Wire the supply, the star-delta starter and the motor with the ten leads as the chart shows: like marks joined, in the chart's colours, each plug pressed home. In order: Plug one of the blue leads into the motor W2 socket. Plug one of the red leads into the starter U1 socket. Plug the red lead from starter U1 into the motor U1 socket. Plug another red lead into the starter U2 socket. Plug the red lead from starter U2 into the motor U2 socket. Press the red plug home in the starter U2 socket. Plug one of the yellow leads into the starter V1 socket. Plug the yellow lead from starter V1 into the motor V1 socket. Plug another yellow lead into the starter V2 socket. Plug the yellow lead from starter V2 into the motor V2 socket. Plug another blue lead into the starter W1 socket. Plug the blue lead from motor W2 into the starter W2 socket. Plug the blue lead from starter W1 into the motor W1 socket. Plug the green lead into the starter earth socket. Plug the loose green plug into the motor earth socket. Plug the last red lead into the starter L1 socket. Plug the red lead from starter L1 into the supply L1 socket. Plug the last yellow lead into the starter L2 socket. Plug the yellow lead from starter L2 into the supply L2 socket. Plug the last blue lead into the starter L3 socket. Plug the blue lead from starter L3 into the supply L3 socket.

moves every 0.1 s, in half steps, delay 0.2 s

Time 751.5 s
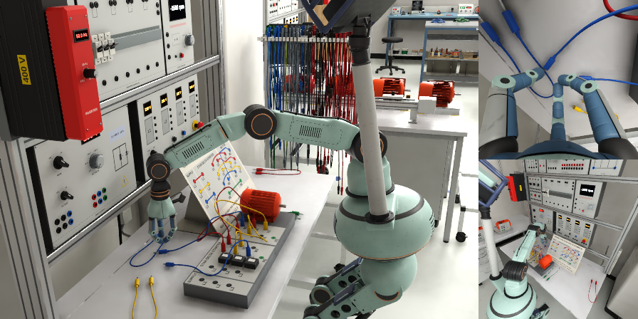C521 R431705603499600499532499405018t500466646i507504646m491505647e512612623

hold
hold
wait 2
R508522502500504500500
R513542506500508500500
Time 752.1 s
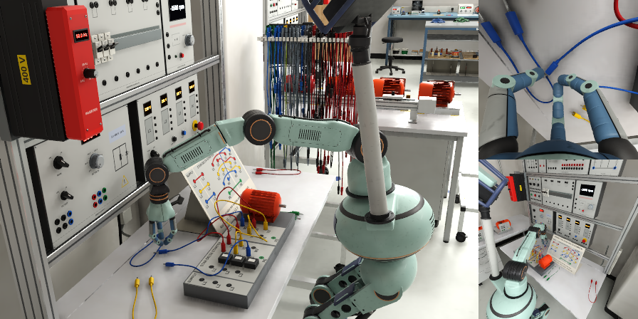C521 R431707604500600500535500406018t500466646i507504646m491505647e511617623

R509546505500508500500
R504538501
R502530501
R500522500
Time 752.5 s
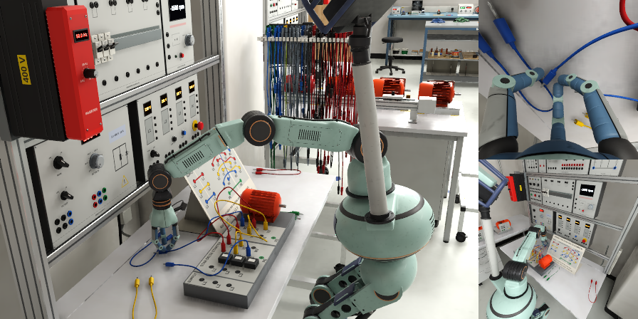C521 R433715605500600500531500405018t500466646i507504646m491505647e511619623

R500512500
Rm499501501
Ri501501501
Ri501501502m498502502
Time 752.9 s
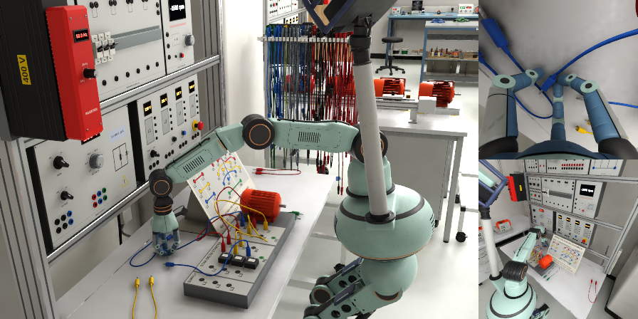C521 R433718605500600500531500405018t500466646i507504646m492504646e510620623

R500510500t500504500i497498500m504498500
hold
Rt500505500m504498500
Rt500504500i497499500
Rt500504500
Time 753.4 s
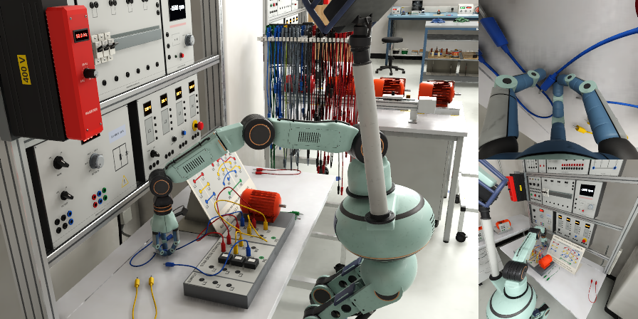C521 R433717605500600500531500405013t500470646i506502647m493503647e510620623

R501514502t500504501
Rt500504500
R501510502t500505500
R501506502t500506500
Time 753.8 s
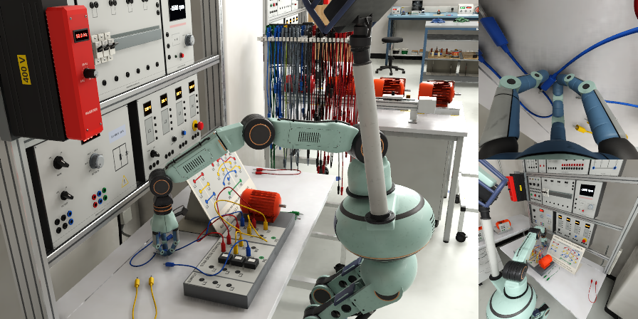C521 R433717605499600500531500405010t500475647i506502647m493503647e510620623

R500504500t500501500i498500499m502499499
R500500500t500504498i493496496m507496496
R502494501t500508496i488493492m512493492
R500484500t500511495i484492490m516491490
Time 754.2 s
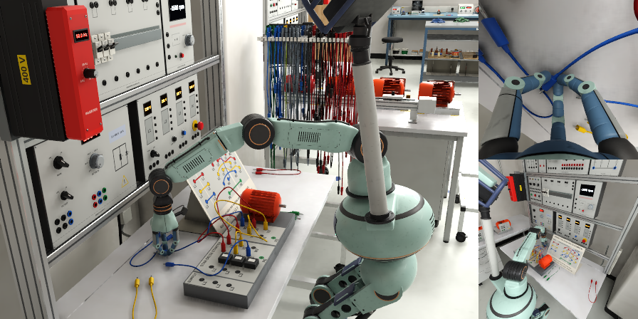C521 R433717605500600500531500405009t500478647i506503647m493504648e510620623

R500474500t500508497i486494492m514493492
R500470500t500507497i488495493m512494493
R500468500
R500470500
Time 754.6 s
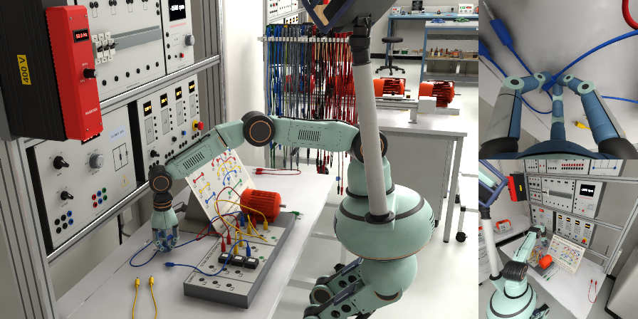C521 R433712605500600500531500405006t500479646i505501647m494502647e511617624

R500480500
hold
hold
hold
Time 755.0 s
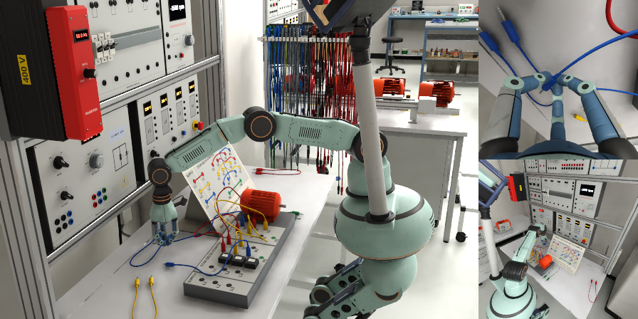C521 R433708605500600500531500405006t500479646i505501647m494502647e512614624

R501478502504496501500t500510496i484492490m516492490
R503450505508492500500t500512495i482491488m518491488
R508418509520482502500
R509400513530474505500
R512390514536472506500t500513494i481491487m519490487
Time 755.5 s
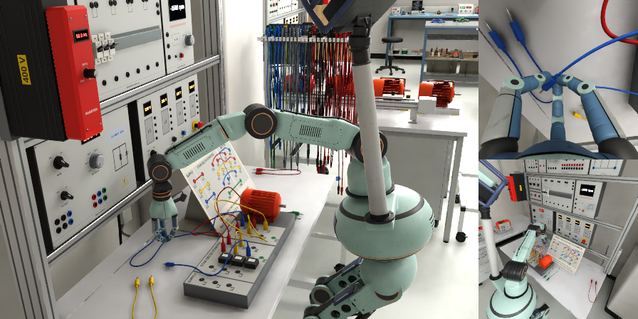C521 R433703605499600503534503406006t500479646i505501647m494502647e513611623

R516390515540472506500t500515493i479489485m522489485
R529396509541470502500t500516492i477488482m524488482
R544406499544468499500t500517492i476488482m524487482
R569440477548462491500
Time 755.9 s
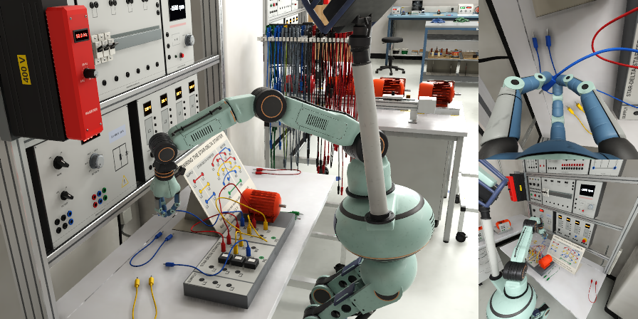C521 R437677610491595530553530421005t500479646i505501647m494502647e522592618

R588480455553456484500
R591510448554454481500
R591526448554452479500
R591528452554450481500
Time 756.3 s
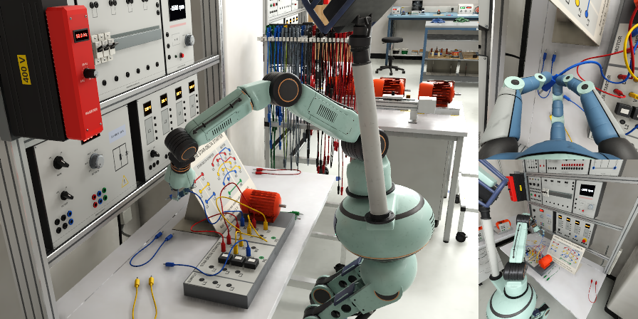C521 R452667605483580558575549455005t500480646i504501647m494502647e532583609

R589520460553450482500
R591512467553450484500
R590506472550448486500
R590500479550446488500
